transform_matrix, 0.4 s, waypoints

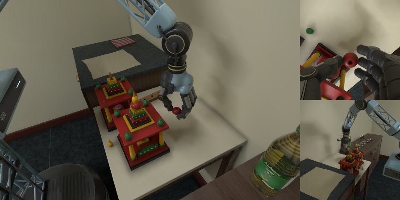R 749 -150 914, 2 -1 -100, 67 -74 2, 31, tips 0 -26 176, 30 23 177, 0 28 178, -30 22 177. Base. Camera 504 -579 1364, 24 74 -63, 93 -36 -7
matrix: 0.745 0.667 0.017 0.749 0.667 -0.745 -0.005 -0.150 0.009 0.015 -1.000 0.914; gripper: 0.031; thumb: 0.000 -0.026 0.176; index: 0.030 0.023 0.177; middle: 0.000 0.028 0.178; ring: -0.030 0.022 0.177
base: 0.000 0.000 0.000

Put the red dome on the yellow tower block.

matrix: 0.789 0.614 0.010 0.666 0.614 -0.789 -0.002 -0.032 0.007 0.007 -1.000 0.998; gripper: 0.016; thumb: 0.000 -0.023 0.174; middle: 0.000 0.023 0.177; ring: -0.030 0.023 0.177
